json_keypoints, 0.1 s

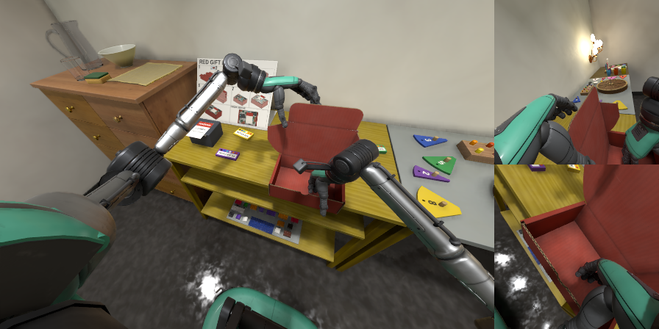R 479 -38 754, -32 -12 -94, 88 34 -34, 87, tips 15 -5 124, 21 96 126, 4 98 125, -12 99 122, -28 99 105. L 612 69 960, -13 -56 -82, -58 71 -39, 89, tips 15 5 124, 21 -98 125, 4 -99 125, -13 -99 121, -28 -99 105. Base. Camera 166 33 1222, 60 30 -74, 37 -92 -8
{"right": {"points": [516.9, -23.1, 866.7, 432.1, -55.6, 771.9, 526.1, -19.7, 735.7], "thumb": [14.8, -4.9, 124.4], "index": [20.7, 96.2, 126.0], "middle": [4.5, 97.8, 125.0], "ring": [-12.4, 98.7, 121.7], "little": [-28.1, 98.9, 105.2]}, "left": {"points": [627.7, 136.3, 1057.6, 580.1, 107.5, 938.2, 643.5, 30.2, 981.1], "thumb": [14.8, 5.2, 124.5], "index": [21.0, -98.3, 125.5], "middle": [4.1, -99.0, 125.5], "ring": [-12.7, -98.7, 121.3], "little": [-27.5, -98.5, 105.2]}, "base": [0.0, 0.0, 0.000]}

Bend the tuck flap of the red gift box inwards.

{"right": {"points": [518.8, -22.6, 855.1, 427.4, -58.0, 765.3, 526.1, -20.2, 722.4], "thumb": [14.8, -4.5, 124.3], "index": [22.7, 106.2, 124.0], "middle": [4.5, 102.6, 126.1], "ring": [-12.4, 98.8, 121.7], "little": [-28.2, 99.1, 105.5]}, "left": {"points": [617.2, 121.7, 1053.2, 585.7, 92.7, 928.5, 643.0, 15.3, 979.8], "thumb": [15.0, 4.2, 124.5], "index": [21.1, -98.4, 125.5], "middle": [4.2, -99.0, 125.6], "ring": [-12.6, -98.2, 121.4]}}
